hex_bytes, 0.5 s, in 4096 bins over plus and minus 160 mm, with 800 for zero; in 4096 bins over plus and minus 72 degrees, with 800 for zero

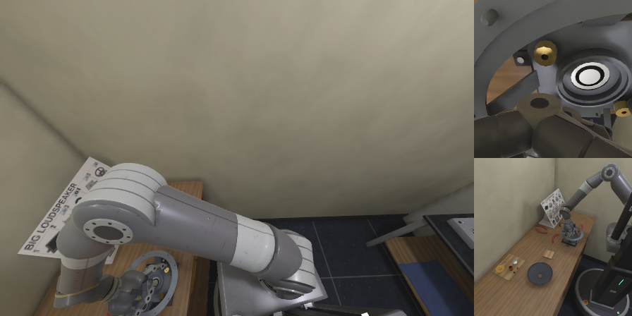R -312 798 5, 37 93 -8, 10 5 99, 41, tips 0 30 122, 30 -53 61, 0 94 175, -30 -55 58. Base. Camera 863, 0 76 66, 100 0 0

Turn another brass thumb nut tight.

7F27F980E800800800D248007FC806800800800800800800800800800800800800
